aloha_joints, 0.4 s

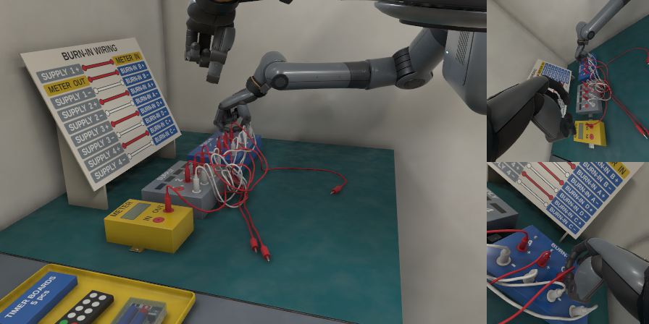R joints 13 50 -21 96 37 -52 24, 615 -356 74, 6 2 -100, 100 6 6, 0, tips 17 36 105, 25 56 107, 6 45 63, -14 42 56. L joints 52 81 -44 136 81 -51 6, 499 110 305, 17 -1 -99, -47 88 -9, 7, tips 17 -30 108, 25 -63 109, 6 -44 75, -13 -40 66. Torso joints 702. Base. Camera 252 762 424, 26 -90 -35, -96 -28 0
[0.902, 1.421, -0.771, 2.367, 1.422, -0.898, 0.098, 0.07, 0.017, -0.030, 0.108, 0.025, -0.063, 0.109, 0.006, -0.044, 0.075, -0.013, -0.040, 0.066, 0.221, 0.869, -0.362, 1.678, 0.640, -0.900, 0.414, 0.00, 0.017, 0.036, 0.105, 0.025, 0.056, 0.107, 0.006, 0.045, 0.063, -0.014, 0.042, 0.056, 0.702, 0.000, 0.000, 0.000]

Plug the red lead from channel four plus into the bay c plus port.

[0.909, 1.411, -0.774, 2.359, 1.422, -0.905, 0.098, 0.08, 0.017, -0.030, 0.108, 0.026, -0.063, 0.109, 0.006, -0.044, 0.075, -0.013, -0.041, 0.066, 0.220, 0.867, -0.371, 1.668, 0.643, -0.907, 0.411, 0.00, 0.018, 0.038, 0.106, 0.025, 0.055, 0.107, 0.006, 0.044, 0.070, -0.014, 0.041, 0.062, 0.701, 0.000, 0.000, 0.000]
